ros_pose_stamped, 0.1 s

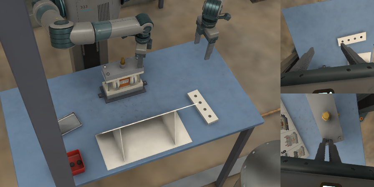R 483 100 1080, -1 -1 -100, -88 48 0, 12. L 537 398 1119, 0 0 -100, 100 -3 0, 98. Base. Camera 1532 -394 2420, -53 26 -81, 39 92 3
right_pose: {position: {x: 0.4834, y: 0.0999, z: 1.0796}, orientation: {x: 0.510, y: -0.860, z: 0.003, w: 0.008}}
right_gripper: {position: 0.0120}
left_pose: {position: {x: 0.5373, y: 0.3982, z: 1.1194}, orientation: {x: 0.719, y: 0.695, z: -0.002, w: 0.000}}
left_gripper: {position: 0.0978}
base: {forward: 0.0000, left: 0.0000, turn_left: 0.000}

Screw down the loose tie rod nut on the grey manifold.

right_pose: {position: {x: 0.4854, y: 0.1028, z: 1.0797}, orientation: {x: 0.222, y: -0.975, z: 0.002, w: 0.001}}
right_gripper: {position: 0.0060}
left_pose: {position: {x: 0.5379, y: 0.3988, z: 1.1189}, orientation: {x: 0.719, y: 0.695, z: -0.002, w: 0.000}}
base: {forward: 0.0001, left: 0.0002, turn_left: 0.000}
